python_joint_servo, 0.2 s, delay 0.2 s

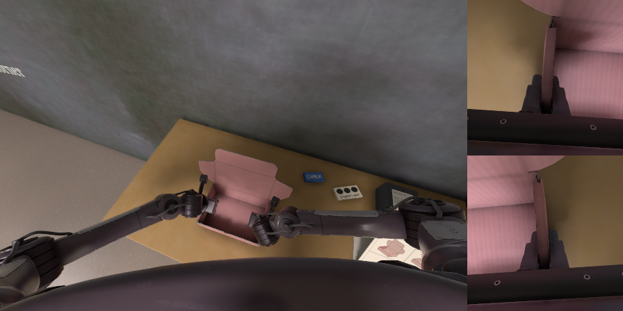R joints 33 42 -95 104 -21 -71 -47, 339 -143 35, 40 -17 -90, -39 -92 0, 10. L joints 25 37 -73 93 -20 -46 -108, 433 77 33, 40 -17 -90, -39 -92 0, 10. Torso joints 922. Base. Camera 127 -5 802, 57 -4 -82, -7 -100 0
right.servo_j([0.584, 0.729, -1.651, 1.818, -0.367, -1.231, -0.818])
right.gripper.move(0.010)
left.servo_j([0.439, 0.642, -1.266, 1.620, -0.347, -0.802, -1.893])
left.gripper.move(0.010)
torso.move(0.922)
base.move(0.000, 0.000, 0.000)

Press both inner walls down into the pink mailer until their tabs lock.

right.servo_j([0.584, 0.730, -1.650, 1.816, -0.368, -1.228, -0.819])
right.gripper.move(0.000)
left.servo_j([0.441, 0.638, -1.264, 1.614, -0.351, -0.800, -1.892])
left.gripper.move(0.000)
